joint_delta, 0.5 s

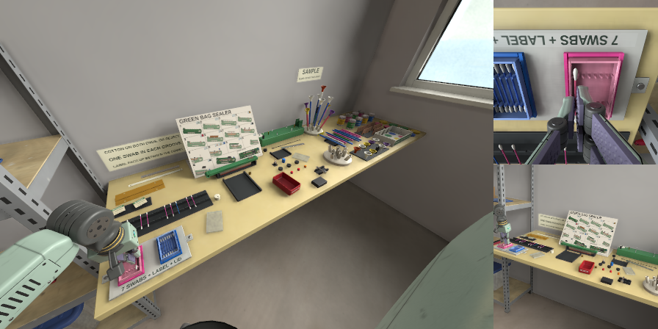R joints -89 96 83 133 91 81 134, 607 127 47, 24 0 -97, 0 100 0, 1. Torso joints 572. Base. Camera 231 -44 556, 69 -41 -59, -51 -86 0

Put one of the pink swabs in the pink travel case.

R501497509501509496498504 B500500500
